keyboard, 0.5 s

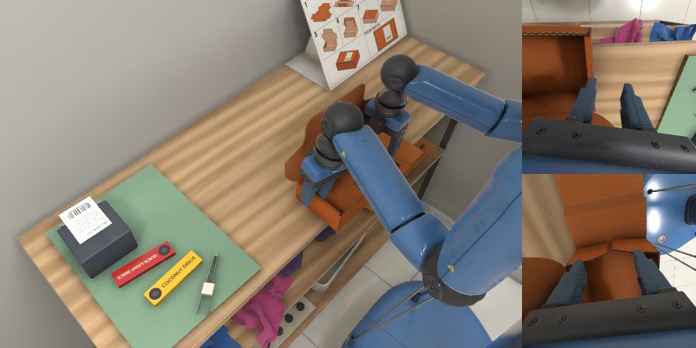R 282 809 745, 0 100 0, 69 0 -73, 68. L 107 788 578, -16 99 -2, -82 -14 -55, 36. Base. Camera 890, -1 78 63, 100 1 0

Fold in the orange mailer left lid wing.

R> d15 r3 s67 x18 L> a46 r18 s18 i21 e30 l6 z14
